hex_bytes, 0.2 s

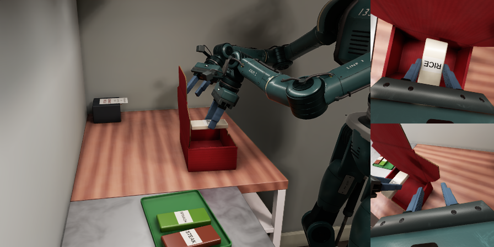R 28 341 1276, -56 59 -58, -71 1 70, 44. L 82 396 1103, -42 90 -5, -13 0 99, 53. Base. Camera 508, 0 34 94, 100 0 0

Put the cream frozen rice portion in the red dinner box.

8008008008008008009A28069318097ED80A8098AD800800800
